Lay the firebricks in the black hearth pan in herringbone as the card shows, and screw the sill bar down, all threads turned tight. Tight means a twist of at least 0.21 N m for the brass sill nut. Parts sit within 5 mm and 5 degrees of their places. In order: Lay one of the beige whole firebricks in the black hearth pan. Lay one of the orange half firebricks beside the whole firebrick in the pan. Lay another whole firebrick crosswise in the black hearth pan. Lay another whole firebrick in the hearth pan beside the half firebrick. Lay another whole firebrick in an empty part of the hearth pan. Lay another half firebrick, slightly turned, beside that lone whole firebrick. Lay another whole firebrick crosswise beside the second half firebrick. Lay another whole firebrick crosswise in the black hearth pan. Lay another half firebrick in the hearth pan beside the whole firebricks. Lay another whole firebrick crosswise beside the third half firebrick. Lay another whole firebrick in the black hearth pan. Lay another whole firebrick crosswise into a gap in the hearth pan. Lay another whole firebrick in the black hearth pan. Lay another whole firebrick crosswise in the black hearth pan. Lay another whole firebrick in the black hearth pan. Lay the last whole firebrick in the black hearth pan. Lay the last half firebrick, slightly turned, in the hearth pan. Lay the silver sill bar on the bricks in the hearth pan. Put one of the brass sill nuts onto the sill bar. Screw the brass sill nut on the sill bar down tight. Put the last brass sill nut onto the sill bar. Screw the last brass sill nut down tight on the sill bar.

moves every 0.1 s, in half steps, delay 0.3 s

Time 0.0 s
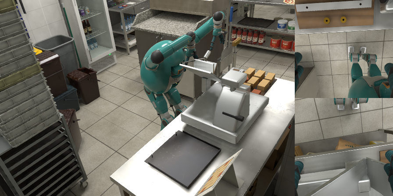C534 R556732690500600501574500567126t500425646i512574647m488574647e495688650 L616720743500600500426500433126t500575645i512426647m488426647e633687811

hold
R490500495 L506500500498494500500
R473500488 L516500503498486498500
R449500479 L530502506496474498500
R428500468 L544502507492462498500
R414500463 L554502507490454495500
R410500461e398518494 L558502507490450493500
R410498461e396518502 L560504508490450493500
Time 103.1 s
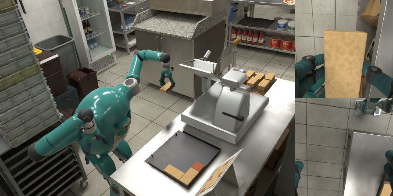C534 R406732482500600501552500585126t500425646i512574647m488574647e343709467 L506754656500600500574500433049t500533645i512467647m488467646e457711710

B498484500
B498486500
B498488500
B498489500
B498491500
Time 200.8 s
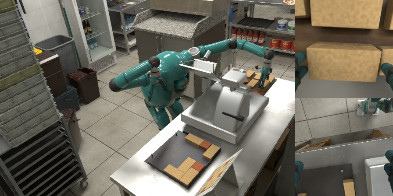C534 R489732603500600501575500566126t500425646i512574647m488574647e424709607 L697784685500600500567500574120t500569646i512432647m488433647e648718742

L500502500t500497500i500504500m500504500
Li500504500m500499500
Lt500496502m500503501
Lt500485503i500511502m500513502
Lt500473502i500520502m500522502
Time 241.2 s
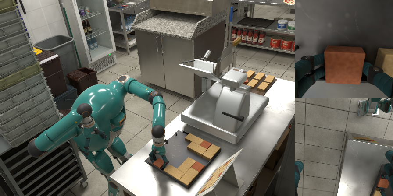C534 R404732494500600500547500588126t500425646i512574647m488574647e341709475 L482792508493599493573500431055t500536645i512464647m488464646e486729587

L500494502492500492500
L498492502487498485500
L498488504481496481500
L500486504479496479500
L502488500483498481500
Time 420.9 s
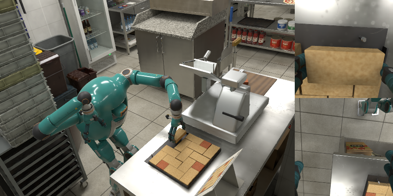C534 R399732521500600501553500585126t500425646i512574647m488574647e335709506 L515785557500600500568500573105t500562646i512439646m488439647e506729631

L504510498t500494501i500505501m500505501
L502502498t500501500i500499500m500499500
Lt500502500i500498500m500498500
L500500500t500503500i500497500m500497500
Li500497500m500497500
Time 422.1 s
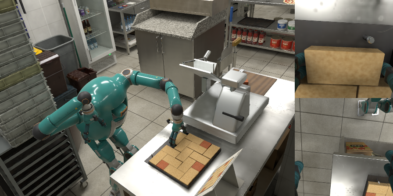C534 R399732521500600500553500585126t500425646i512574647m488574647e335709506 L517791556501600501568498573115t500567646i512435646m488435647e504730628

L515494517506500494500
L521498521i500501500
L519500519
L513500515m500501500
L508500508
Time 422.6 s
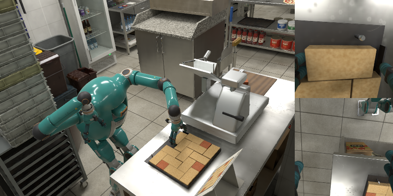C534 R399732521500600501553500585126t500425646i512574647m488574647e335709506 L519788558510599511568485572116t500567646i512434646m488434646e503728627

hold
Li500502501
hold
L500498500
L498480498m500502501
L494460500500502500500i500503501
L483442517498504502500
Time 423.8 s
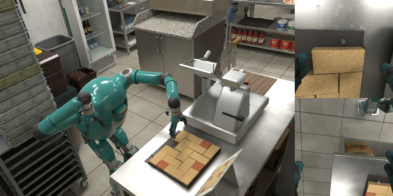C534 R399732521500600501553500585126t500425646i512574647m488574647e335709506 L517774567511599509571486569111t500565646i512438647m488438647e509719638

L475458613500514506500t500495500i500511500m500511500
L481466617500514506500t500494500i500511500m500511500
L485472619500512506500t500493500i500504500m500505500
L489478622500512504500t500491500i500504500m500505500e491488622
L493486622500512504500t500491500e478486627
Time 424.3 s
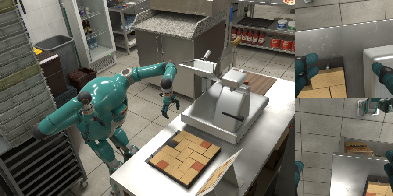C534 R399732521500600501553500585126t500425646i512574647m488574647e335709506 L509760595508600505580490559081t500553646i512455647m488454647e515713669

L497492624500512506500t500500499i500504500m500504500
L501498624500512506500t500492499i500511499m500511499
L503500622500510504500t500498500i500502500m500502500
L505504623500510504500t500487499i500507499m500506499
L505508623500510504500t500501500i500495500m500495500
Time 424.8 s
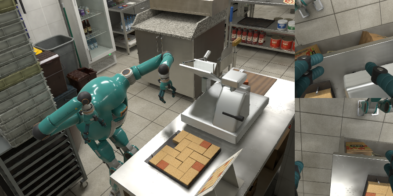C534 R399732521500600501553500585126t500425646i512574647m488574647e335709506 L506755629505600502587494550066t500544646i512461647m488461647e507710704

L509510623500510502500t500502500m500495500
L511514621500510502500
L513516619500508504500e389488573
L513518619500508504500e394492558
L513520615500508502500e401494544
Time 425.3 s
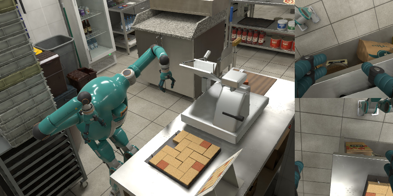C534 R399732521500600501553500585126t500425646i512574647m488574647e335709506 L508757663503600501591497541060t500540645i512462647m488462646e481707735

L514520607500508502500e418496529
L511516583500506500500e443500517
L507510555502504500500
L504504526
hold
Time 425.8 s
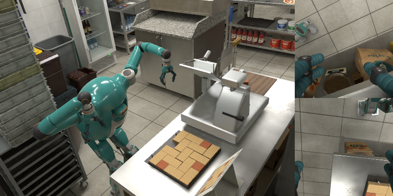C534 R399732521500600501553500585126t500425646i512574647m488574647e335709506 L511762693500600499594500535063t500541645i512461646m488461647e456706746

L500500500
hold
hold
B501502500
B503506500
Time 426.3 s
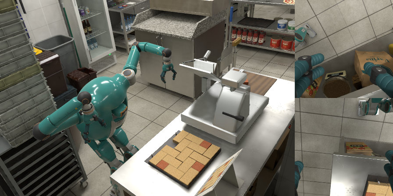C534 R399732521500600500553500585126t500425646i512574647m488574647e335709506 L512763699500600500594500533063t500541645i512461646m488461646e455706746

B506510500
B509513500
B511516500
B512520500
B514523499
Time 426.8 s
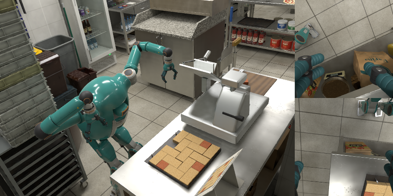C534 R403732523500600500553500585126t500425646i512574647m488574647e339709508 L516763701500600500594500533063t500541645i512461646m488461646e459706748

B516526499
B518529500
B520531500
B521533499
B521535499
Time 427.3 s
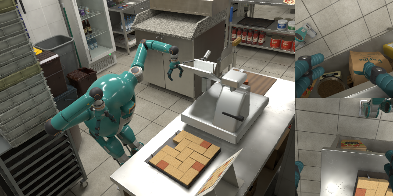C534 R416732530500600501553500585126t500425646i512574647m488574647e353709515 L530763707500600500594500533063t500541645i512461646m488461646e473706755

B522536500
B523537500
B524538500
B524538499
B523538499
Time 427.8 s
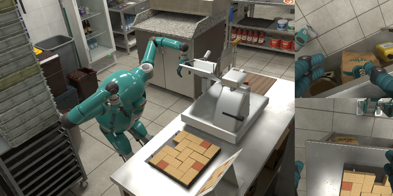C534 R437732540500600500553500585126t500425646i512574647m488574647e373709525 L551763717500600500594500533063t500541645i512461646m488461646e494706765

B523537500
B522536500
B521534499
B520533499
B520531500
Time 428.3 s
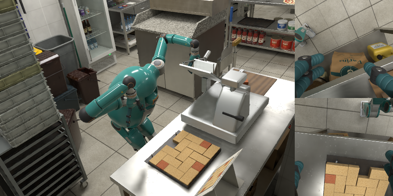C534 R459732551500600500553500585126t500425646i512574647m488574647e395709536 L573763728500600500594500533063t500541645i512461646m488461646e516706776

B518529500
B516526500
B514523500
B512519500
B510516499
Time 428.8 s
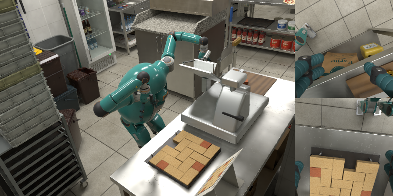C534 R476732560500600500553500585126t500425646i512574647m488574647e412709545 L591763736500600500595500533063t500541645i512461646m488461646e533706785

B508513499
B506509500
B503505500
hold
hold
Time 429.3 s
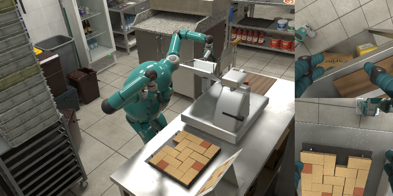C534 R485732564500600500553500585126t500425646i512574647m488574647e421709549 L600763741500600500595500533063t500541645i512461646m488461646e542706789

hold
hold
hold
hold
hold
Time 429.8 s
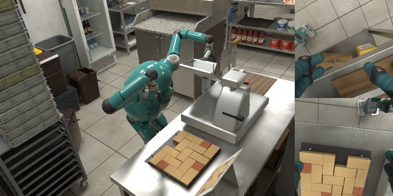C534 R485732564500600500553500585126t500425646i512574647m488574647e421709550 L600763741500600500595500532063t500541645i512461646m488461646e543706789

L519502491500504500500
L541508482500510500500
L568512472500516500500
L588516461500520500500
L603518456500522500500
L609518454500522500500
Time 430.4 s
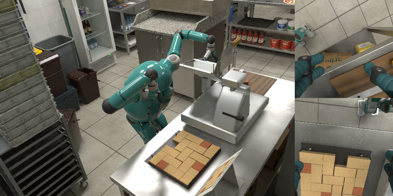C534 R485732564500600500553500585126t500425646i512574647m488574647e421709550 L606764738500600500596500528063t500541645i512461646m488461646e552706786

L609520454500522498500
L609520454500522498500
L609518454500522498500
L609518454498522498500e575524418
L605518456500520498500e570524410
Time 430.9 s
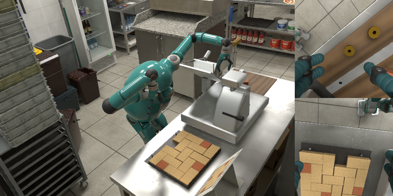C534 R485732564500600500553500585126t500425646i512574647m488574647e421709550 L635769726499600500600501507063t500541645i512461646m488461646e579712771

L599514458500518496500e562526406
L574514468500514498500
L549508479500510498500
L527502492
L508500498500502498500
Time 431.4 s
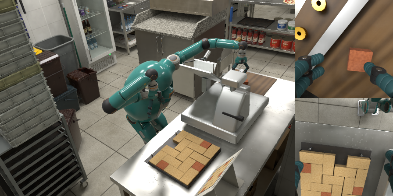C534 R485732564500600500553500585126t500425646i512574647m488574647e421709550 L663775714499600500599501488063t500541645i512461646m488461647e598720746

hold
hold
L500518496
L500538492
L501552490500498498500
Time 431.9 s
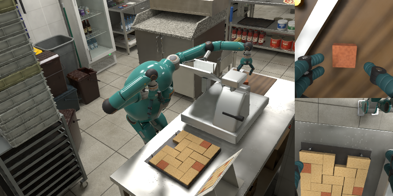C534 R485732564500600500553500585126t500425646i512574647m488574647e421709550 L668775712500600500599500485063t500541645i512461646m488461647e599721742

L501556490
L500550494
L500540498
L500524500
L500510500t500496500i500504500m500504500
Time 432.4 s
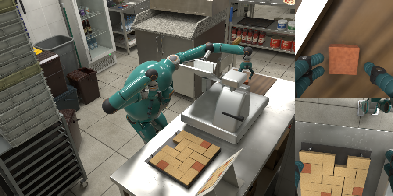C534 R485732564500600500553500585126t500425646i512574647m488574647e421709550 L668787710500600500599500485063t500541645i512461646m488461647e600726742

Lt500495500i500505500m500505500
L500502500t500491500m500509500
Lt500495500i500505500m500505500
Lt500495500i500505500m500499500
Lt500499500i500501500m500501500
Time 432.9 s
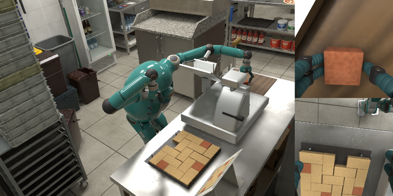C534 R485732564500600500553500585126t500425646i512574647m488574647e421709550 L668791710501600500599499485057t500537645i512464647m488464647e600727743

Lt500489498i500507499m500509499
Lt500479494i500515497m500518496
L500498500t500472490i500522494m500523494
L498480502t500473491i500521495
L496458502t500472491i500522495m500523494
L485442511500502500500t500473491
L468436524500506500500
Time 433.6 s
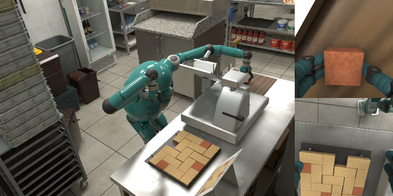C534 R485732564500600500553500585126t500425646i512574647m488574647e421709550 L667790710500600500599500485049t500532645i512466646m488466646e600726743

L441442545500512500500
L418452561500516500500
L408460571500516502500
L404464570500518502500
L402470568500518502500
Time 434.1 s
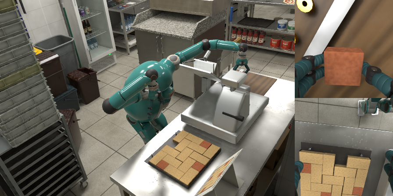C534 R485732564500600501553500585126t500425646i512574647m488574647e422709550 L655775719501600500597499478049t500532645i512466646m488467646e591718758

L404474568500518502500
L406480568500516502500
L410484565500514502500e407478552
L429488550500512502500e426490538
L454494531500510502500
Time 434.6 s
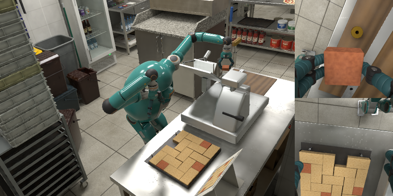C534 R485732564500600501553500585126t500425646i512574647m488574647e421709550 L629767738501600500593499462049t500532645i512466646m488467646e566708780

L479498517
Lt500474492i500521495
L500500500
hold
hold
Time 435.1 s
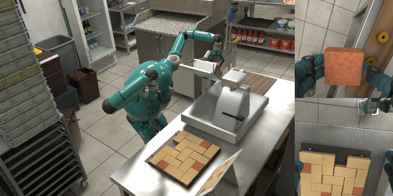C534 R485732564500600501553500584126t500425646i512574647m488574647e421709550 L618765746500600500590500456049t500532645i512466646m488467646e554706785

B498498500
B496494501
B493490501
B490486502
B487482502
B484478502
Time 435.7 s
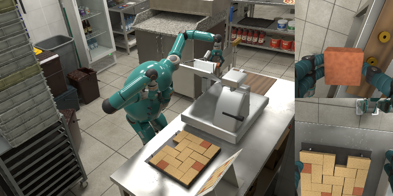C534 R484732564500600500553500585126t500425646i512574647m488574647e419709549 L616766746500600500590500456049t500532645i512466646m488467646e551706784

B482475503
B480472503
B478469503
B477467504
B475466504
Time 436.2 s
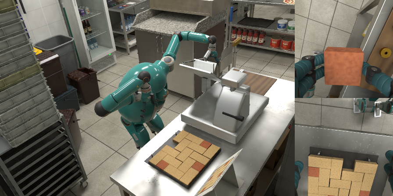C534 R471732558500600500553500585126t500425646i512574647m488574647e406709542 L602766742500600500590500457049t500532645i512466646m488467646e536706779

B474464504
B474463504
B474463505
B473463504
B473463504
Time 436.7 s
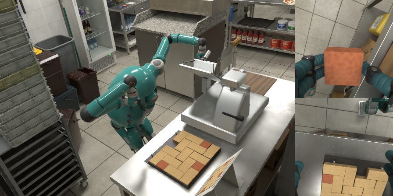C534 R451732549500600500551500586126t500425646i512574647m488574647e386709532 L579766735500600500591500458049t500532645i512466646m488467646e512706771

B474464504
B475465504
B477467504
B478469504
B480472503
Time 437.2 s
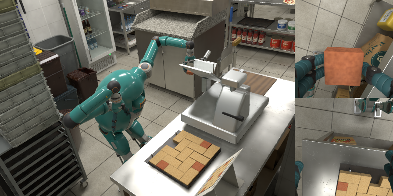C534 R430732539500600500550500587126t500425646i512574647m488574647e365709521 L555765727500600500592500460049t500532645i512466646m488467646e488706762

B482475503
B484478503
B487481502
B489485501
B492490501
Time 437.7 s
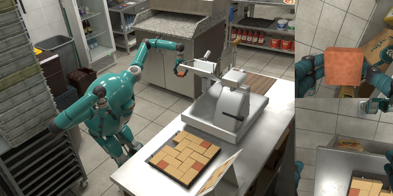C534 R414732531500600501549500587126t500425646i512574647m488574647e350709513 L536765720500600500592500461049t500532645i512466646m488467646e469706755

B495494501
hold
hold
hold
L491496481500502500500
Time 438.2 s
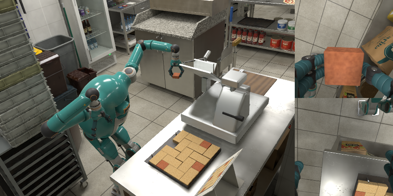C534 R407732528500600500548500588126t500425646i512574647m488574647e345709510 L529765718500600500592500462049t500532645i512466646m488467646e463706753

L481492457
L470490428500504500500
L462488404500506500500
L459488389500508500500
L461490383500508502500
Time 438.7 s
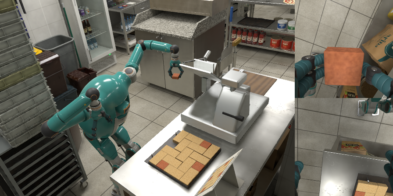C534 R408732528500600500548500588126t500425646i512574647m488574647e345709510 L526765711500600500592500461049t500532645i512466646m488467646e465706752

L463494382500508502500
L465496382498508500500
L467498382498508500500
L469500380500508500500e597518424
L473504378500508500500e596516408
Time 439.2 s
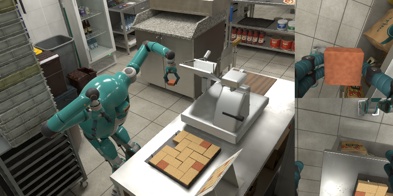C534 R408732528500600500548500588126t500425646i512574647m488574647e345709510 L516762680500600501589500454049t500532645i512466646m488467646e482709744

L475504378498508500500e586516395
L477508376498508502500e577516388
L479510377500508502500e565510378
L481512379500506500500
L483514379498506500500
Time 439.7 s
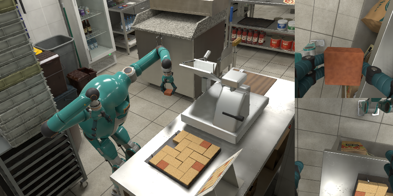C534 R408732528499600500548500588126t500425646i512574647m488574647e345709510 L508763647500600500585500447049t500532645i512466646m488467646e507714717

L485518377498508500500
L489518377498508500500
L491520379498508500500
L491520379498508500500
L493522379498506498500
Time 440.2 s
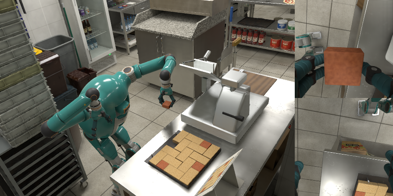C534 R408732528500600500548500588126t500425646i512574647m488574647e345709510 L503767613500600500581501441049t500532645i512466646m488467646e517717682

L497524378498506498500
L499526378498506500500
L501526380498506500500
L501528386498508500500
L503526392
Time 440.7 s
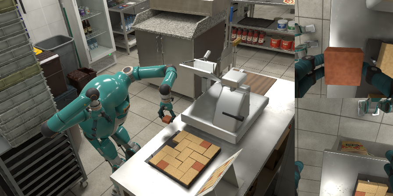C534 R408732528500600500548500588126t500425646i512574647m488574647e345709510 L501774579500600500577501436049t500532645i512466646m488467646e511722649

L503520416498504498500
L503514444498504498500
L506506472
hold
hold
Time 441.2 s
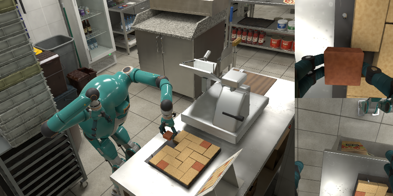C534 R408732528500600500548500588126t500425646i512574647m488574647e345709510 L501781551499600501574501432049t500532645i512466646m488467646e495726624

hold
L502510500
L502520498500502500500
L500522498
L500518500
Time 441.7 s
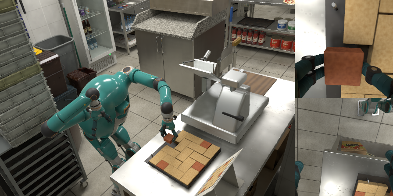C534 R408732528500600500548500588126t500425646i512574647m488574647e345709510 L502781549500600500573500432049t500532645i512466646m488467646e494726623

L500518500
L502522500
L502526500
L500524500
L498514500
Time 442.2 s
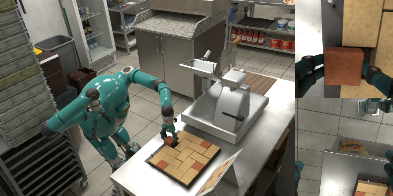C534 R408732528500600500548500588126t500425646i512574647m488574647e345709510 L502787549500600500573500431049t500532645i512466646m488467646e494730623

hold
L500500500
hold
Lt500480495i500516496m500517496
Lt500493499i500506499m500506499
Lt500501500i500499500m500499500
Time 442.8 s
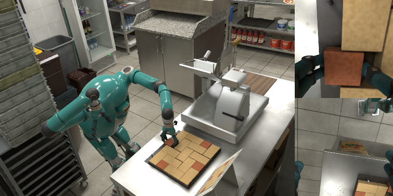C534 R408732528500600500548500588126t500425646i512574647m488574647e345709510 L502792549500600500573500431049t500532645i512466646m488467646e494731623

Lt500502500i500498500m500498500
L500500500t500503500i500497500m500497500
hold
Li500498500
Lt500502500i500499500
L500500500498500498500
L500494502491500489500
L498488504483500481500
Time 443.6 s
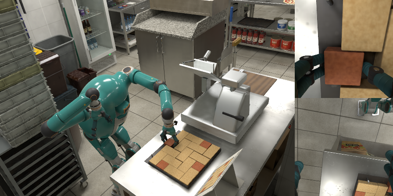C534 R408732528500600500548500588126t500425646i512574647m488574647e345709510 L502792549500600500573500431057t500536645i512463646m488463646e494731623

L498484506477500475500
L498484502477500475500
L506490492485500485500
L517496483
L523500479i500501500
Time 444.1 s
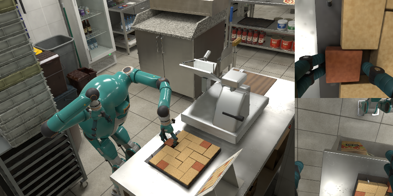C534 R408732528500600501548500588126t500425646i512574647m488574647e345709510 L502789549515598486571479433058t500538645i512463646m488463646e502728632

L519500483
L509500490
hold
hold
hold
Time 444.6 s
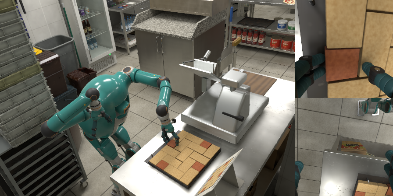C534 R408732528500600500548500588126t500425646i512574647m488574647e345709510 L506788545519597482570474434058t500538645i512463646m488463647e500728630

L498478504
L495458514
L497452542
L500458574502498502500t500496500i500504500m500504500
L504466600t500495500i500505500m500505500
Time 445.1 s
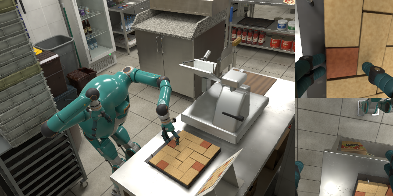C534 R408732528500600500548500588126t500425646i512574647m488574647e345709510 L505783546519596482570473434058t500538645i512463646m488463647e501726631

L507474619504498504500t500495500i500505500m500505500e550474607
L510478627506498506500t500495500i500505500m500505500
L512480629506498504500t500498500i500502500m500502500
L514482629506498504500t500489498i500508499m500508499
L518482627506498506500t500497500i500502500m500503500
